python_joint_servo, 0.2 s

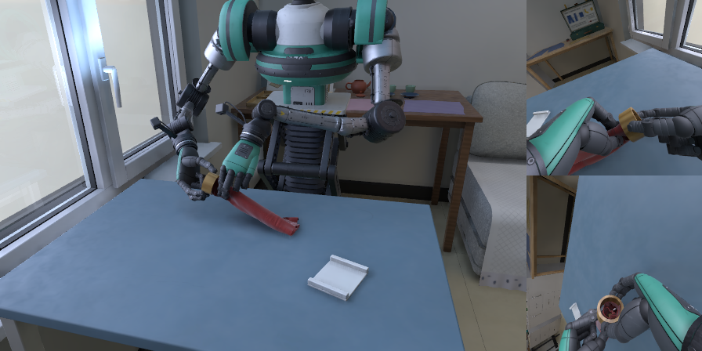R joints -3 40 -12 113 60 -40 107, 483 -147 88, 40 91 -8, 50 -29 -82, 45, tips 15 15 124, 23 76 126, 6 74 126, -10 43 56, -22 42 51. L joints 42 12 -60 97 11 -73 73, 491 -98 70, 1 -33 -94, -100 -4 1, 1, tips 14 -33 126, 24 -49 125, 7 -50 127, -10 -43 56, -22 -42 51. Torso joints 263. Base. Camera 1291 264 478, -88 -29 -39, -30 95 -3
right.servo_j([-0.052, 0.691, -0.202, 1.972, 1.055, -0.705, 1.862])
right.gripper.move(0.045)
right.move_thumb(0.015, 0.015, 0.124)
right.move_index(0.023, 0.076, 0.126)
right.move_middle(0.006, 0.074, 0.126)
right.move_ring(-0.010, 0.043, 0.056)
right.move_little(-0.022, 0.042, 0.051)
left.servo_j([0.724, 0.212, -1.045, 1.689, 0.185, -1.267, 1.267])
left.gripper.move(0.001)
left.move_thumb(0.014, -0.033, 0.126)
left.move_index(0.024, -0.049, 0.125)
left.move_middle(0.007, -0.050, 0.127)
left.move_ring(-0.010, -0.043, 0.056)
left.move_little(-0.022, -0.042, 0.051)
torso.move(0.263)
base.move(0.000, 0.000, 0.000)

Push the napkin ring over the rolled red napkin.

right.servo_j([-0.045, 0.685, -0.213, 1.960, 1.057, -0.707, 1.854])
right.gripper.move(0.030)
right.move_thumb(0.016, 0.034, 0.121)
right.move_index(0.022, 0.067, 0.125)
right.move_middle(0.006, 0.065, 0.123)
right.move_ring(-0.010, 0.042, 0.056)
left.servo_j([0.718, 0.213, -1.047, 1.684, 0.179, -1.258, 1.269])
left.gripper.move(0.000)
left.move_thumb(0.016, -0.052, 0.120)
left.move_index(0.023, -0.045, 0.124)
left.move_middle(0.005, -0.041, 0.122)
left.move_ring(-0.011, -0.043, 0.056)
